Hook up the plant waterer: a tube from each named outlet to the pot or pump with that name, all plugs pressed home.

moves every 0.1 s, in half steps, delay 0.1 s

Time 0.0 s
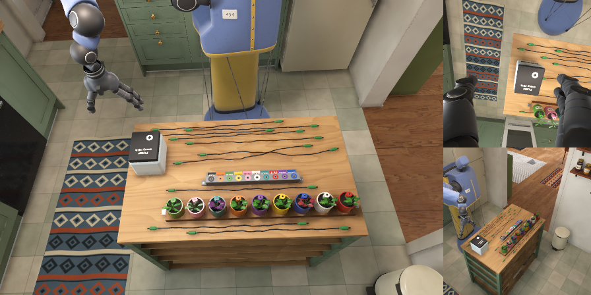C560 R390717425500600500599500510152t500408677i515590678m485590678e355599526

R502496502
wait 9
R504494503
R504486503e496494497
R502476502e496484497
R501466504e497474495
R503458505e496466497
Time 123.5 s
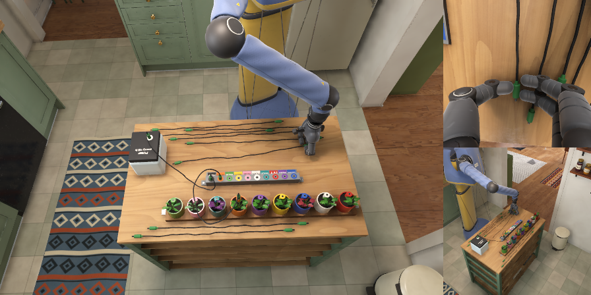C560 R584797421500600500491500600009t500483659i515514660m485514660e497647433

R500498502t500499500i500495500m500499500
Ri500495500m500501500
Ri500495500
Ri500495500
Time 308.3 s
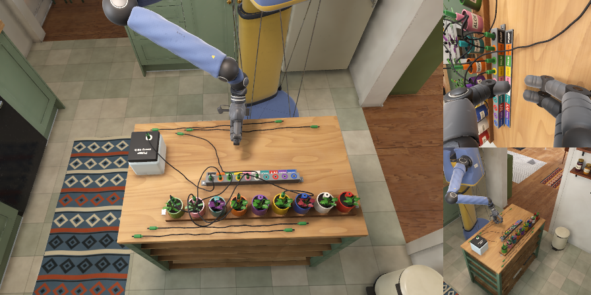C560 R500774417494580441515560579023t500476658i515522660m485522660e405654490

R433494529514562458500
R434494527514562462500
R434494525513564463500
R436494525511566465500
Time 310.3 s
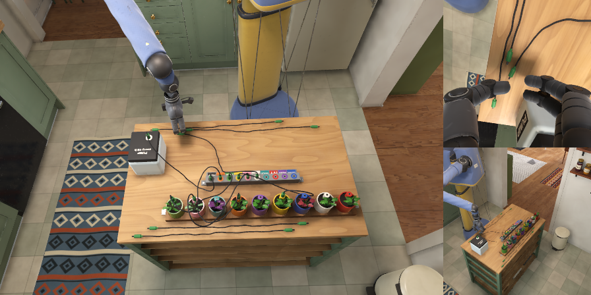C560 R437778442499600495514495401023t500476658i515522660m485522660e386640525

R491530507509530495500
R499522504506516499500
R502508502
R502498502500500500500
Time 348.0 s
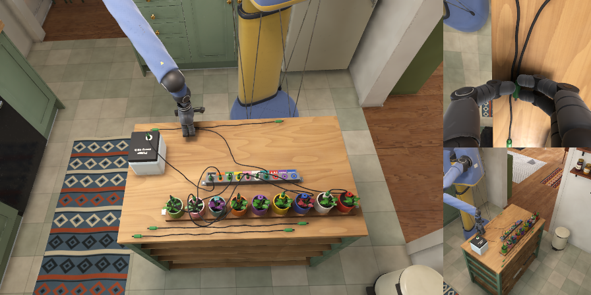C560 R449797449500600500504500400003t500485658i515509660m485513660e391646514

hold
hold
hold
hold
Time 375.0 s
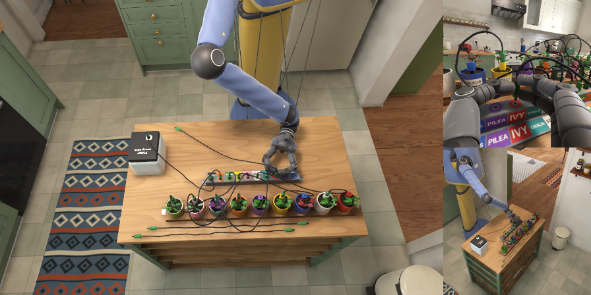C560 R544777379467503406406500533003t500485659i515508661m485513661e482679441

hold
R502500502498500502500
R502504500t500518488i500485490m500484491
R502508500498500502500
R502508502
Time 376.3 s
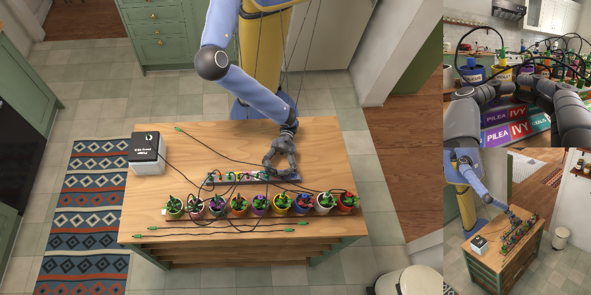C560 R544781379467501406406499533002t500485659i515508661m485513661e484681441

hold
R500504502
R500518502t500524483i500480486m500479487
R502528502
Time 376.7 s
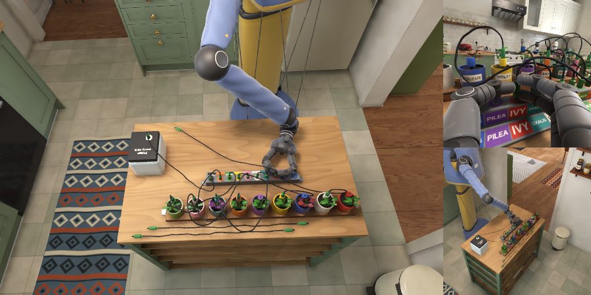C560 R544781379467501406406500533002t500486659i515509661m485513661e485681441

R501528504
R500524502
hold
R500520502
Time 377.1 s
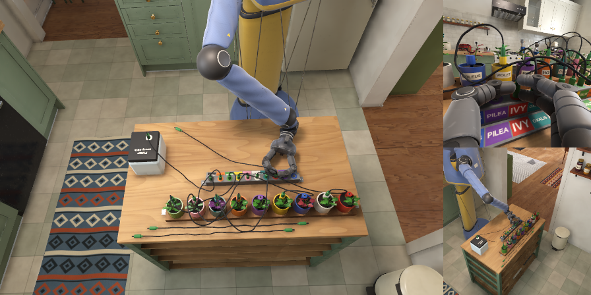C560 R544782379466501406406499534002t500486659i515509661m485513661e486682441

R500508502
R500502502
R500500502
hold
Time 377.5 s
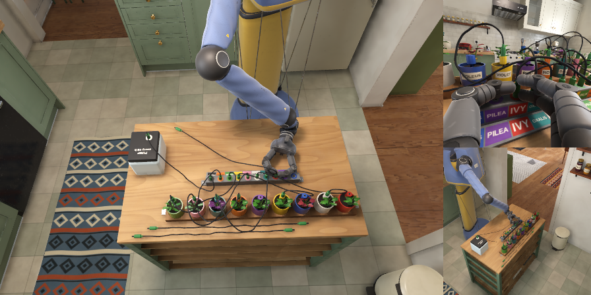C560 R544782379467502406406499533002t500486659i515509661m485513661e485682441

hold
R501494504500500500500
hold
hold
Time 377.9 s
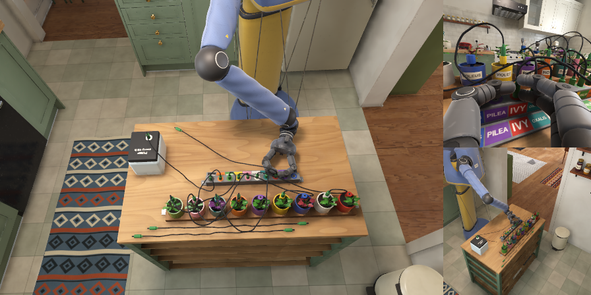C560 R544782379467502406406498533002t500486659i515509661m485513661e484682441

hold
R501496504
R502498502t500516489i500488491m500486491
R500500502498500500500t500501497i500503497m500500497
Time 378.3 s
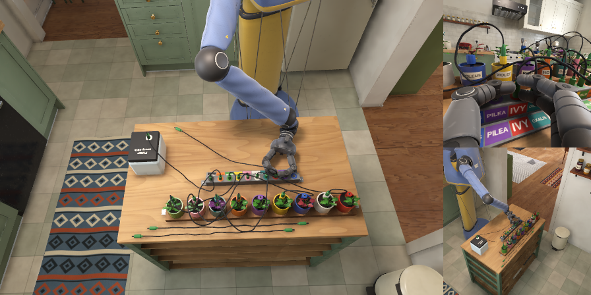C560 R544782379467502406406499533002t500486659i515509661m485513661e485682441

Rt500491501i500513499m500508499
Rt500489501i500514499m500510499
Rt500489501i500513500m500510500
Rt500496499i500505500m500509501
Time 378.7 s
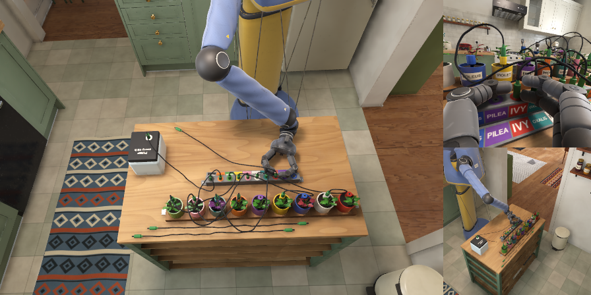C560 R544782379467501406406499533021t500476660i515521660m485519659e485682441

Rt500500499m500508501
hold
hold
Rm500504502
Rm500503502
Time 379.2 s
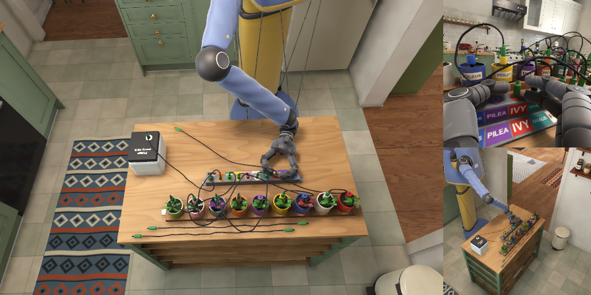C560 R544782379467501406406499533025t500476659i515523660m485524660e485682441

R499500504m500502502
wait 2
R507494525507496497500m500501502
R513488550513492494500m500501502
R518474571520488485500m500499500
R520464584526488473500m500497499
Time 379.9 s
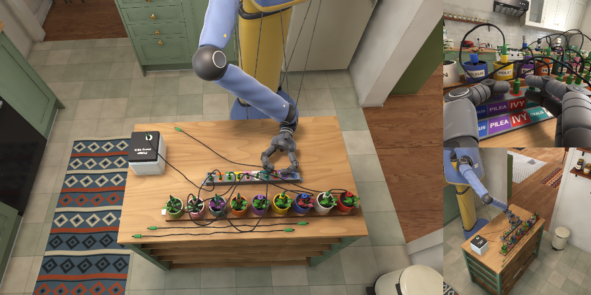C560 R546780388472512405404502528025t500476659i515523660m485525662e478678442

R505466577529494456500
R487476563531502440500m500498499
R471486548532508434500
R462492539530512433500
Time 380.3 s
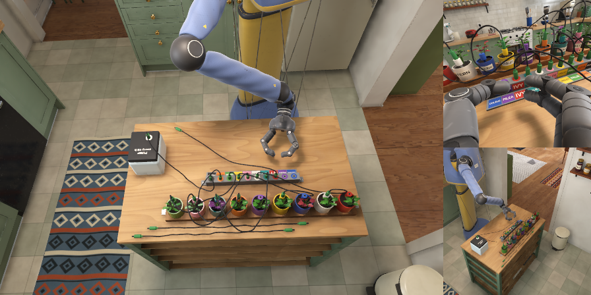C560 R546776401482539409409529530024t500476659i515523660m485523661e455670450

R455494536530514433500
R449494533529516435500e379444572
R441492534525522437500
R433492533523530437500
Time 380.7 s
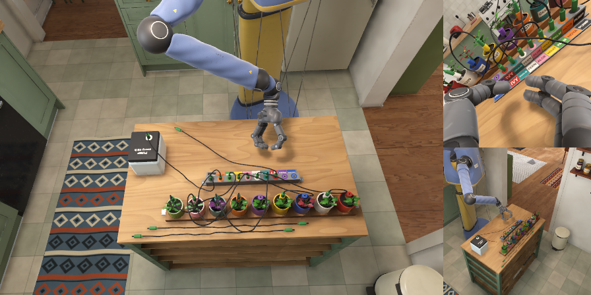C560 R535776408497562422436559550024t500476659i515523660m485523661e429661465

R431492531521536438500
R427494530518542442500
R427496530518546446500
R429498528517548450500e437470574
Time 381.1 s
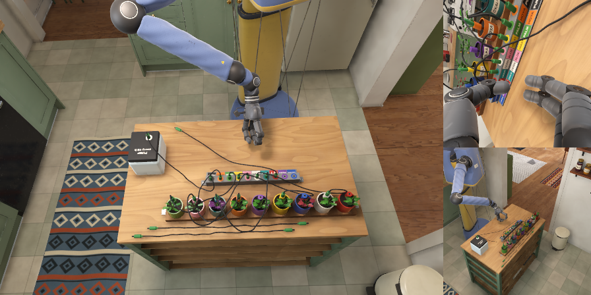C560 R520776415506572431484569571024t500476659i515523660m485523661e409656485

R429498528517552452500
R434498527517554454500
R432500527518556456500
R434498525518558458500
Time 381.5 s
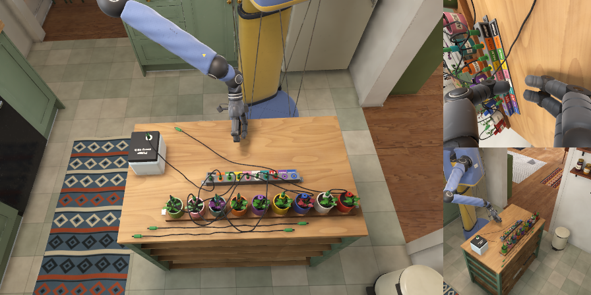C560 R504776421507578438538555574024t500476659i515523660m485523661e399651499

R434500525518560460500
R436500525517560462500
R436500525517562466500
R438498526517564468500
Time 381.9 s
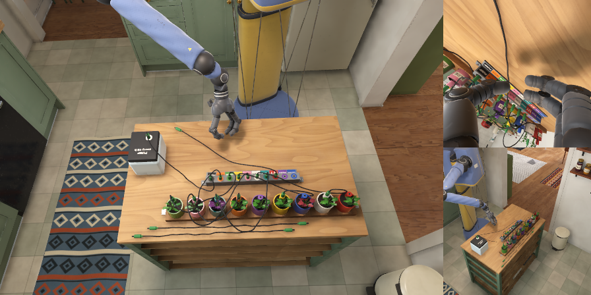C560 R487777427505585447584524548024t500476659i515523660m485523661e392647510

R438498526515564468500
R440500526515564468500
R442500524514566470500
R442500522516568472500
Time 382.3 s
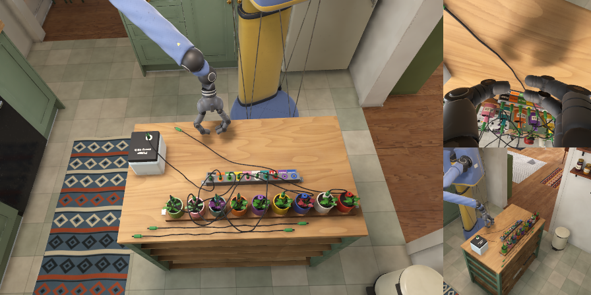C560 R475778432503589454600501508024t500476659i515523660m485523661e388644520

R444500522516566474500
R446500523514566476500e489494533
R446502523513568478500e492502531
R446500523513570478500e490498527
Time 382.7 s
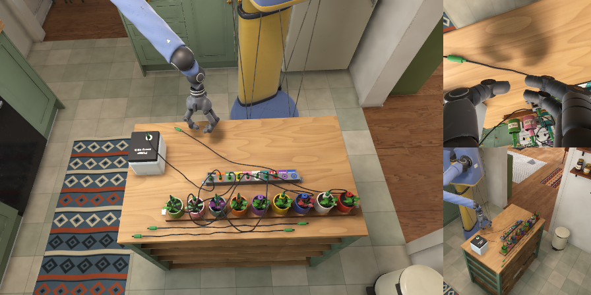C560 R462779437500593463589483458024t500476659i515523660m485523661e386642527

R450502523513570478500e493492521
R451502521515570480500e498496516
R455504520514570484500e497502510
R457504520512570484500
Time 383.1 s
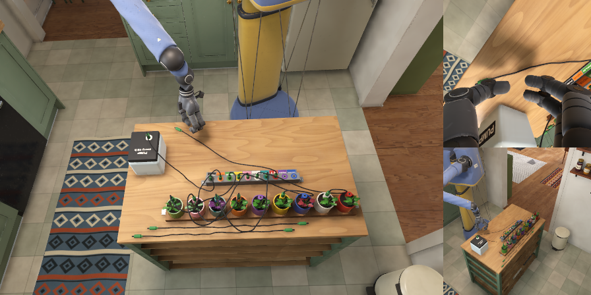C560 R451780442499596473551478417024t500476659i515523660m485523661e384642531

R459504518512570486500
R459506520514572486500
R463508517514572488500
R465512517514570490500
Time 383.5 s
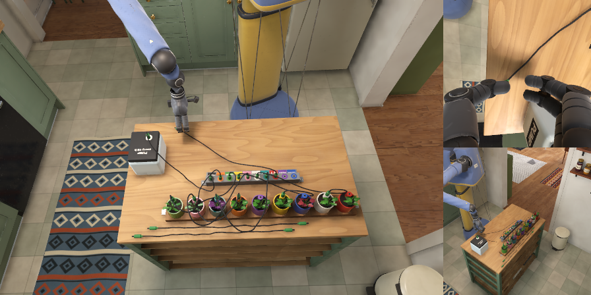C560 R441782446499599484498484401024t500476659i515523660m485523661e384641533

R474518514515562492500
R480522511515552494500
R491526505514538498500
R497526504512524500500
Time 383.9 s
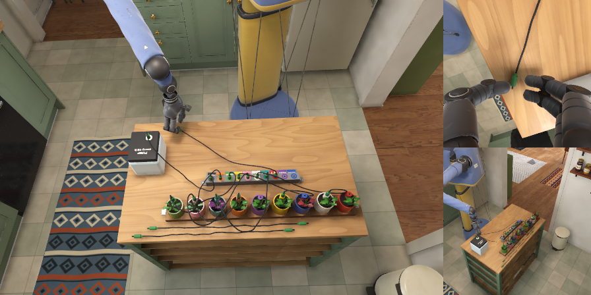C560 R436787448501600495455496411024t500476659i515523660m485523661e386642527

R500516502508512501500
hold
hold
hold
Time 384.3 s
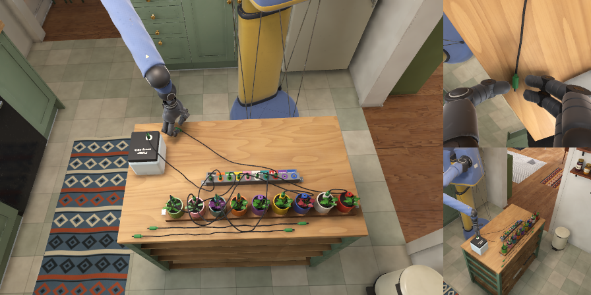C560 R436790448500600500448500415024t500476659i515523660m485523661e387643524

R506510503500498500500
R510524499
R508526499498498500500
R504522501
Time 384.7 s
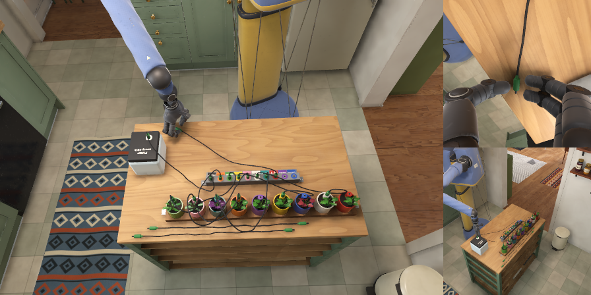C560 R437795448500600500449500414024t500476659i515523660m485523661e388644521

R499514504
R499506504500500500500
hold
R502498502
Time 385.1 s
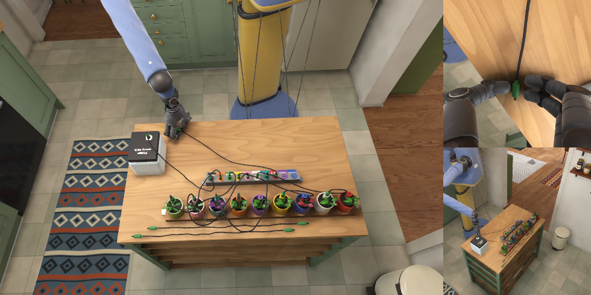C560 R437797448500600500449500414024t500476659i515523660m485523661e388644519

Rt500504500i500496501m500495500
Rt500505500
Ri500495501m500494500
Rt500504500i500495500m500494500
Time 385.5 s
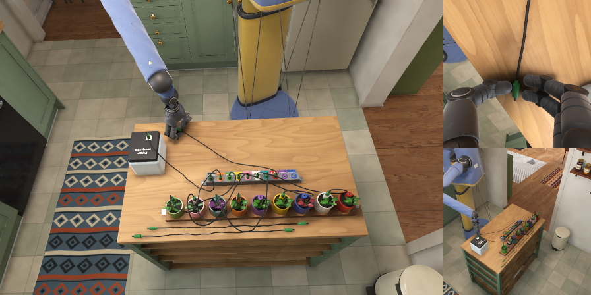C560 R437797448500600500449500414016t500480659i515519661m485518661e388644519

Rt500503500i500494500m500494500
Rt500503500i500494500m500494500
Rt500504500i500494500m500494500
Rt500499499i500494499m500500499
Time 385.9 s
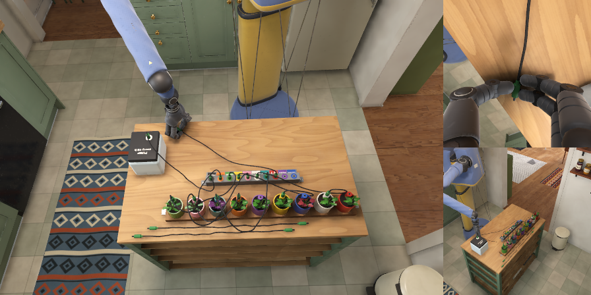C560 R437797448500600500449500414007t500483659i515513661m485512661e388644519

Rt500498499i500494499
Ri500494499m500501499
Ri500494500
Ri500495500
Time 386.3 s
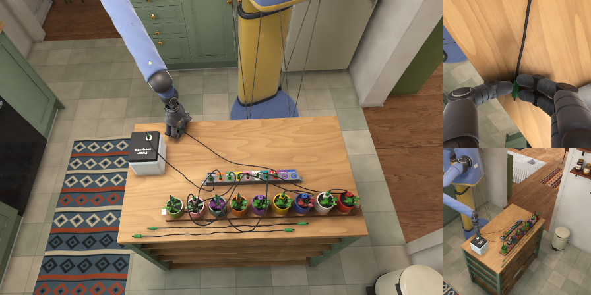C560 R437797448500600500449500414006t500481659i515507661m485513660e388644519

Rt500505498i500498498m500497498
Ri500498498m500497499
hold
R502500502t500504499
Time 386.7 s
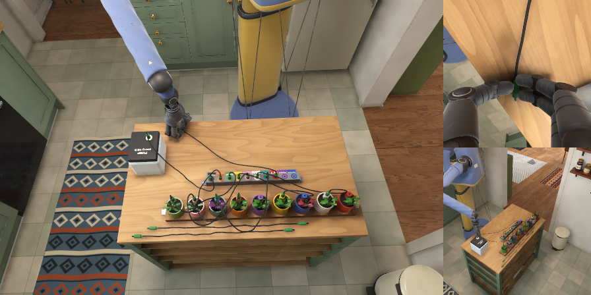C560 R437797448500600500449500414004t500483658i515507660m485513660e388644519

R502502502m500497499
Rt500505499i500497498
Ri500496498m500496499
hold
Rt500506497i500495497m500495498
R501498504
R499478506498500502500
